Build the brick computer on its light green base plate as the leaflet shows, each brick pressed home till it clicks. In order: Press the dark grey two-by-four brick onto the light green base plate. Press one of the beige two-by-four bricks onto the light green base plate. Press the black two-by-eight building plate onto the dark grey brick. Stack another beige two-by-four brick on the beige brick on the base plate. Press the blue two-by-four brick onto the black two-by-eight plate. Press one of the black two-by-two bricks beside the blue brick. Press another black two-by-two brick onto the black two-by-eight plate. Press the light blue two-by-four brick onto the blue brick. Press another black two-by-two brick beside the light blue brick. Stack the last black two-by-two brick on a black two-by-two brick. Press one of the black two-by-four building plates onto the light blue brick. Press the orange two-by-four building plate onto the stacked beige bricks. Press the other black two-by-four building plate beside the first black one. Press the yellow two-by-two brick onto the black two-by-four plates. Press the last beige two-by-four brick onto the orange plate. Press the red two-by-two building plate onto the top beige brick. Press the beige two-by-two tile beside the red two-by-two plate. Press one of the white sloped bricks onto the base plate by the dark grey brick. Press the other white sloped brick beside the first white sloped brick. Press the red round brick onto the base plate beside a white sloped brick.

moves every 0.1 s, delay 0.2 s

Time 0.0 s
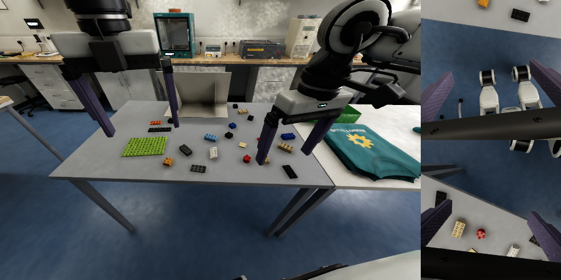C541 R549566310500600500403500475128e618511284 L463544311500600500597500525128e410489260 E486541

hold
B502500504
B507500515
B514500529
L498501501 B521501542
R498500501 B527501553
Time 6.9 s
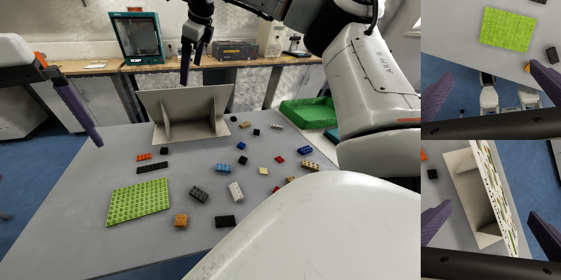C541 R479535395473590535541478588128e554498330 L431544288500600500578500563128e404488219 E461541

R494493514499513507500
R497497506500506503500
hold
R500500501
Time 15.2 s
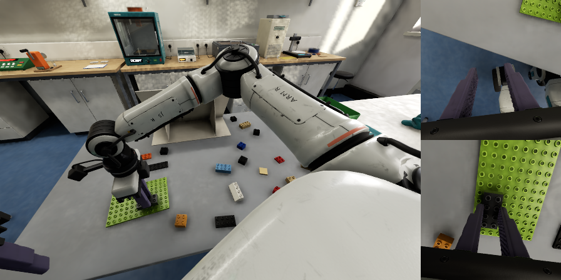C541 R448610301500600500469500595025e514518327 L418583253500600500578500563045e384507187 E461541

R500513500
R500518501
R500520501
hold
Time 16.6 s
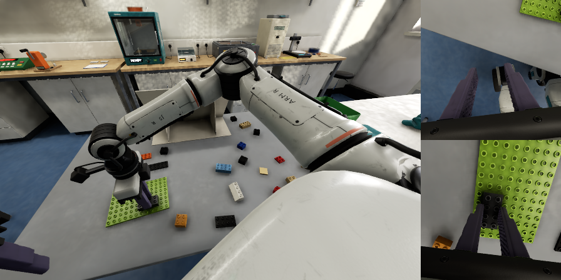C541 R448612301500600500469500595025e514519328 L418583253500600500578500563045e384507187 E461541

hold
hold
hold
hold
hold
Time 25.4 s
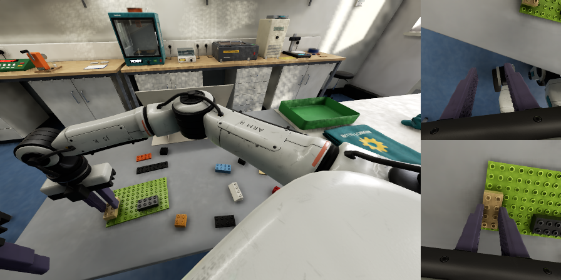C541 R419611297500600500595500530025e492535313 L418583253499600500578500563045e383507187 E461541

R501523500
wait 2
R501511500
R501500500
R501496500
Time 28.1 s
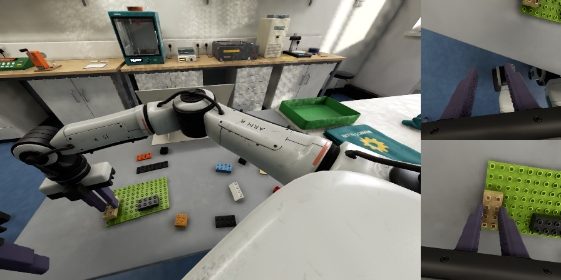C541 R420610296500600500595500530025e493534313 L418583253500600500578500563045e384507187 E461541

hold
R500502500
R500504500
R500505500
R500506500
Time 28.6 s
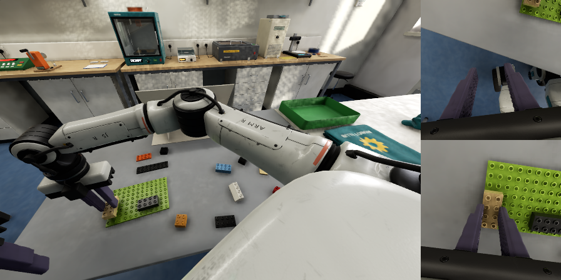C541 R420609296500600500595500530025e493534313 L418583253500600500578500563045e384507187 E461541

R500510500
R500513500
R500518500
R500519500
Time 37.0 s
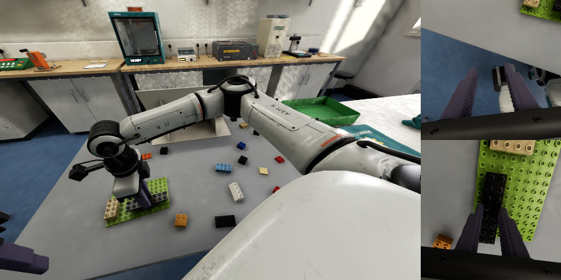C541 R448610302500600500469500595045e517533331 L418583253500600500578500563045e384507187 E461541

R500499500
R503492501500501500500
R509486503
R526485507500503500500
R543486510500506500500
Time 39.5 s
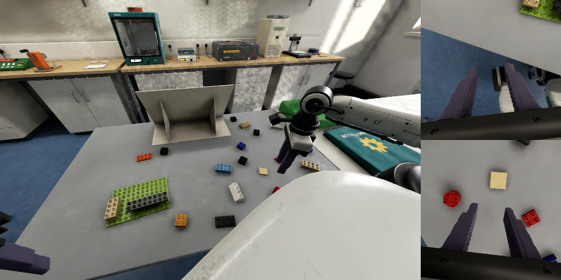C541 R573603333499600500529500596045e626540277 L418583253500600500578500563045e384507187 E461541

R556503514500508498500e502501486
R550508513500507498500e501501492
R537517510500505499500
R524523507501503499500
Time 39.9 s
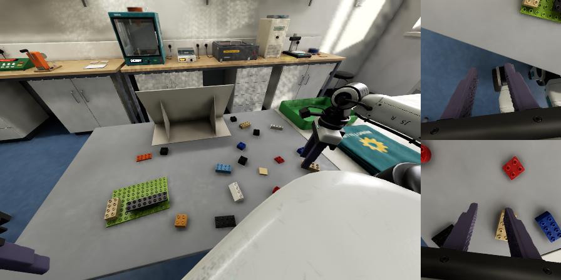C541 R595604339499600500539501592045e627541271 L418583253500600500578500563045e384507187 E461541

R512520504501502499500
R503513502
R500506501
R500502500
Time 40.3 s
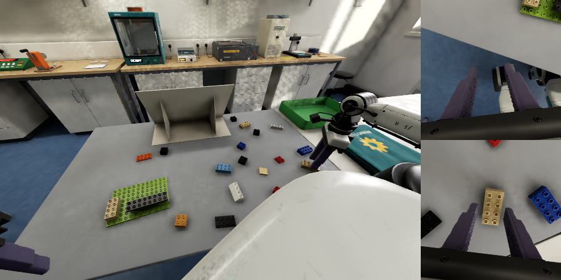C541 R607612342499600500545501589045e627541269 L418583253500600500578500563045e384507187 E461541

hold
hold
R499500501500499500460
R499501502500499500460
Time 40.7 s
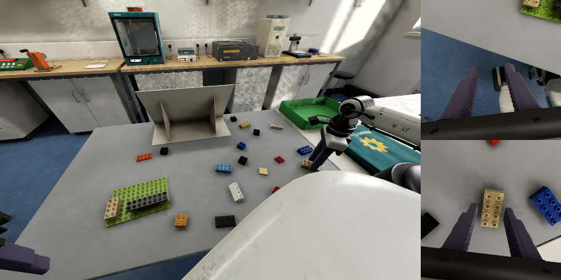C541 R607613342500600500545500589045e627541269 L418583253500600500578500563045e384507187 E461541

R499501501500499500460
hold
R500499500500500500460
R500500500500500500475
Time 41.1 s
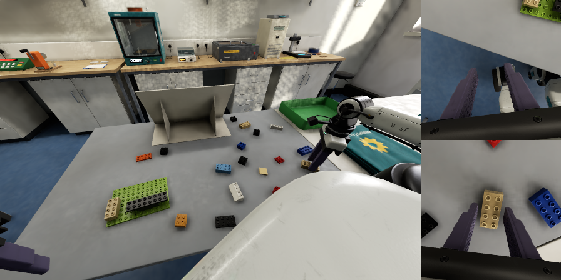C541 R607614342500600500543500590025e627541270 L418583253500600500578500563045e384507187 E461541

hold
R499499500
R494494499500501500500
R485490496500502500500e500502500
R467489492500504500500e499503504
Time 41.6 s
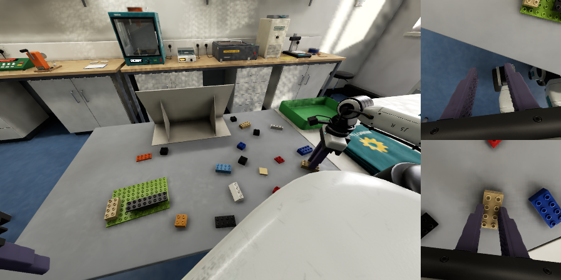C541 R607613342500600500543500590025e627541270 L418583253500600500578500563045e384507187 E461541

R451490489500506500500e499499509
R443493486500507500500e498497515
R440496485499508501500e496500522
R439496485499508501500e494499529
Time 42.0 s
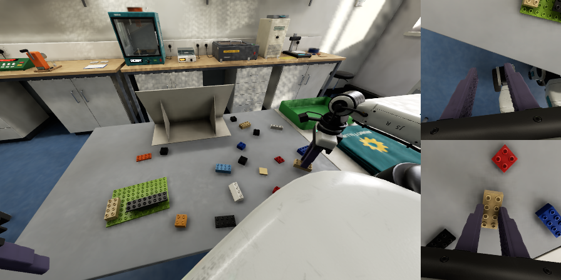C541 R590608338501600501550499587025e627540274 L418583253500600500578500563045e384507187 E461541

R439496485499507501500e490496537
R438496485500507501500e486493543
R438496485500508501500e480494548
R438495486500508501500
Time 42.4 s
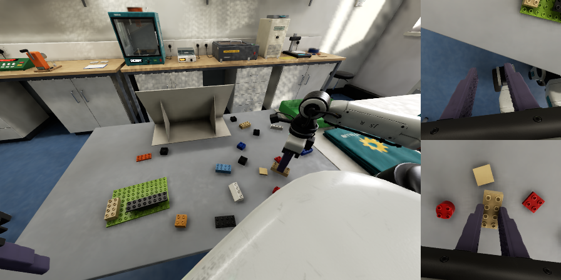C541 R563606332501600500560499580025e622538290 L418583253500600500578500563045e384507187 E461541

R439495486499508501500
R439496485499507501500
R438496486500507501500
R438496485500508501500e442486547
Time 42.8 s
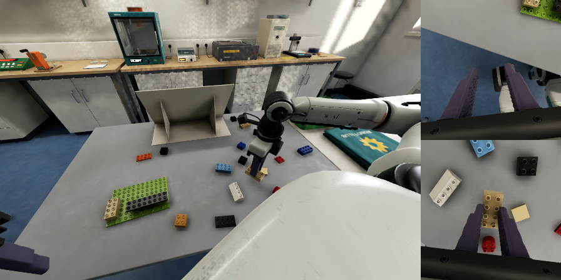C541 R536604325501600500569499573025e606534315 L418583253500600500578500563045e384507187 E461541

R438496485500508501500e438484540
R438495486500508502500
R439495486499508501500
R438496486499508501500
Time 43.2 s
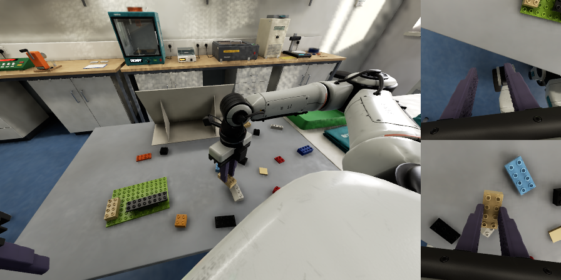C541 R509603318501600501577499564025e578527333 L418583253499600500578500563045e384507187 E461541

R438496486500508501500
R438495486500507501500
R438495486500507502500e437494496
R438496486501508502500
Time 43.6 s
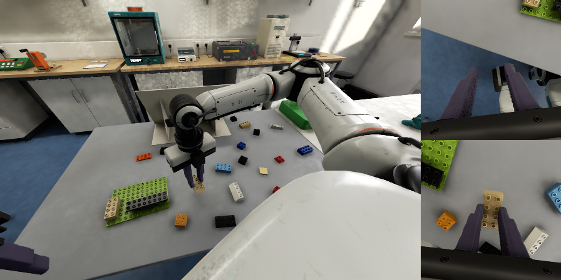C541 R485601312501600500583499556025e554525338 L418583253499600500578500563045e384507187 E461541

R438495487501508501500
R438495487500508501500
R438495487500508502500
R439497487500507502500
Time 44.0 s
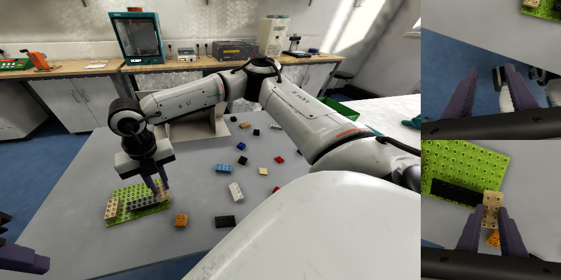C541 R458599305501600500589499546025e526524334 L418584253499600500578500563045e384507187 E461541

R442499488501507501500
R450505490501506501500
R460511493501505502500
R477513498
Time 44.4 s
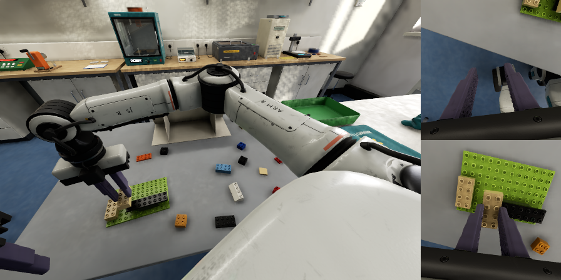C541 R431598299502600500593499536025e502526321 L418583253499600500578500563045e384507187 E461541

R492511502
R499506503
R500503502
hold
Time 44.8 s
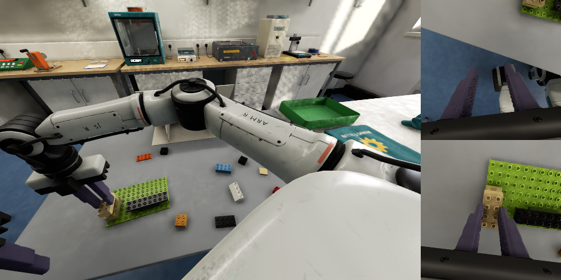C541 R420603296500600500595500531025e493529313 L418583253500600500578500563045e384507187 E461541

hold
R501503501
R501507501
R500507501
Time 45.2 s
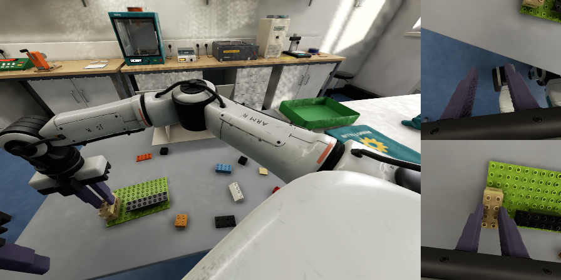C541 R420604296500600500595500531025e493530313 L418583253500600500578500563045e384507187 E461541

R499506500
R500509500
R500514500
R500519500
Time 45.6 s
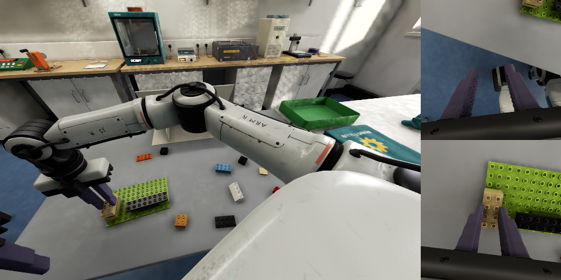C541 R420606297500600501595500531025e493531313 L418583253500600500578500563045e384507187 E461541

R500523500
R500524500
hold
hold
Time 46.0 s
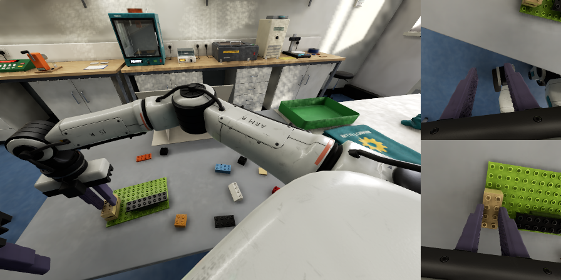C541 R419607297499600501595500531025e492532313 L418584253499600500578500563045e383508188 E461541

R500511500
R500501500
R500496500
R500493500
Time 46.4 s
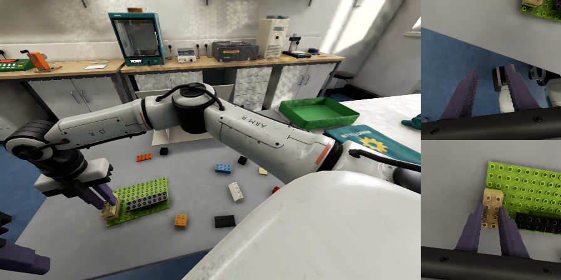C541 R420606297500600500595500531025e493531313 L418584253500600500578500563045e384507187 E461541

R500494499
R500498500
hold
hold
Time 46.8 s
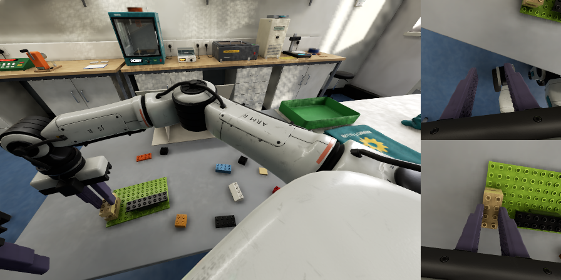C541 R420604297500600500595500531025e493530313 L418583253500600500578500563045e384507187 E461541

R500502500
R500505500
R500506500
R500506500
R500509499
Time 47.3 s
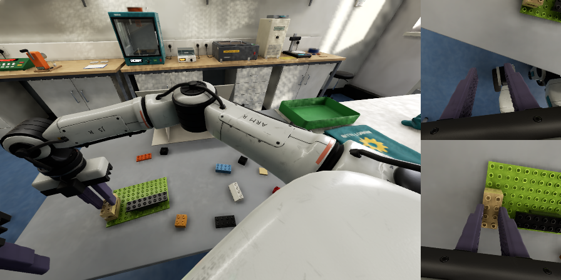C541 R420606297500600500595500531025e493530313 L418583253500600500578500563045e384507187 E461541

R500514499
R500519499
R500523499
R500524499
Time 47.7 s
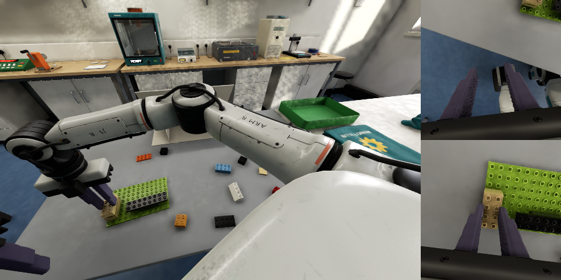C541 R420607297500600501595500531025e493531313 L418583253499600500578500563045e383507187 E461541

hold
hold
R500512499
R500501499
R500496499
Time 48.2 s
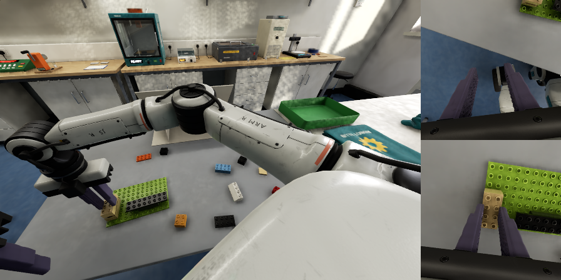C541 R420607297500600501595500531025e493531313 L418584253499600500578500563045e383508187 E461541

R500493499
hold
hold
R500500501
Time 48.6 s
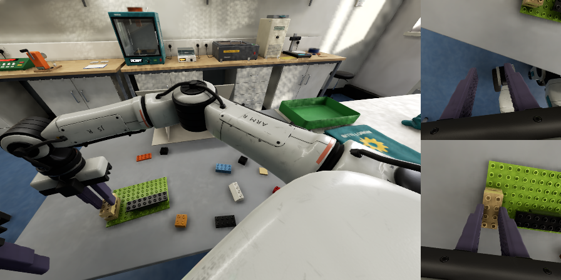C541 R420604297500600500595500531025e493530313 L418583253500600500578500563045e384507187 E461541

hold
hold
R500503500
R500505500
R500506500
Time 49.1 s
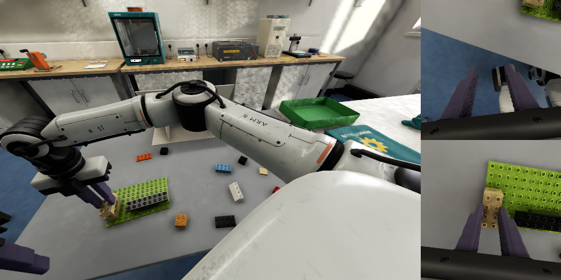C541 R420604297500600500595500531025e493530313 L418583253500600500578500563045e384507187 E461541

R500506500
R500509500
R500514500
R500519500
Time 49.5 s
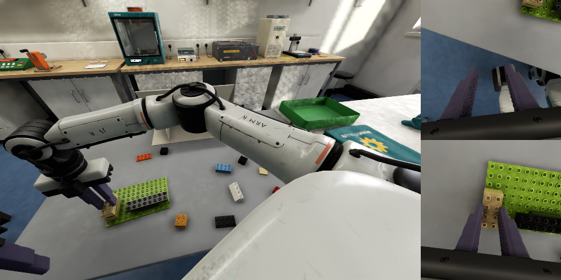C541 R420607297500600500595500531025e493531313 L418583253500600500578500563045e384507187 E461541

R500523500
R500524500
R500524500499501499500
hold
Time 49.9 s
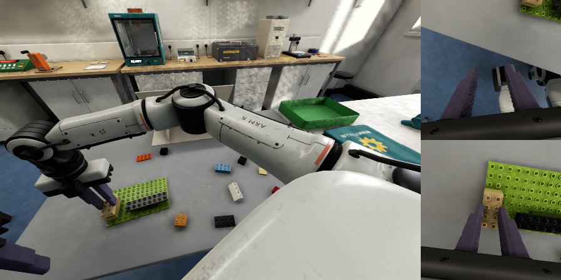C541 R419607297499600501595500531025e492532313 L418584253499600500578500563045e383508187 E461541

hold
R500512500
R500501500
R500496499
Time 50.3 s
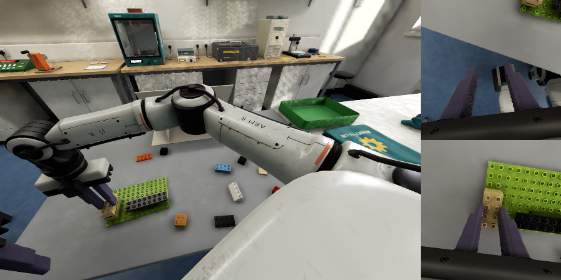C541 R419607297500600500595500531025e492532313 L418584253499600500578500563045e383508187 E461541

R500493499
hold
hold
hold
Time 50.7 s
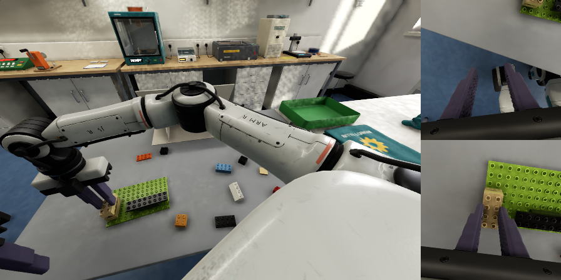C541 R420605297500600500595500531025e493530313 L418583253500600500578500563045e384507187 E461541

R500502500
R500505500
R500506500
R500506500
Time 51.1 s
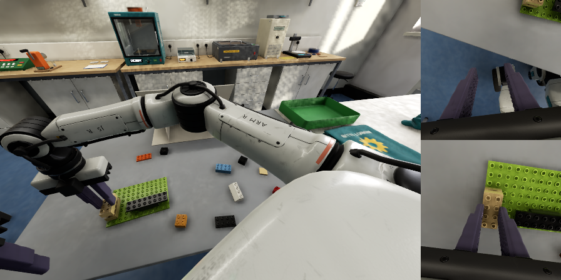C541 R420605297500600500595500531025e493530313 L418583253500600500578500563045e384507187 E461541

R500509500
R500514500
R500518500
R500520500
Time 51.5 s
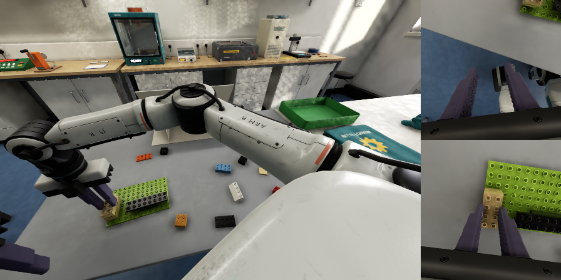C541 R420607297500600500595500531025e493532313 L418583253500600500578500563045e384507187 E461541

R500520500
hold
hold
R500510500
R500502500
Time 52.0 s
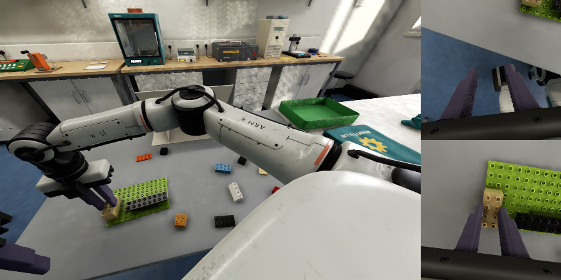C541 R420608297500600500595500531025e492532313 L418584253499600500578500563045e383508187 E461541

R500500500
hold
hold
hold
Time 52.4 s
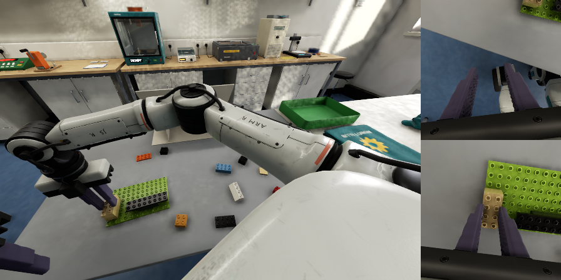C541 R420607297500600500595500531025e493532313 L418583253500600500578500563045e384507187 E461541

R500500500500500500520
hold
hold
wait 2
R500500500
